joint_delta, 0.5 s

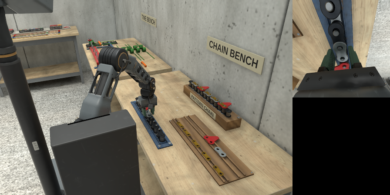R joints 52 34 102 0 44 -49, 348 -364 61, 0 0 -100, 5 100 0, 39. Torso joints 539. Base. Camera -707 47 770, 82 -31 -47, -38 -93 -4

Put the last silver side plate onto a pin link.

R535458506500535465513
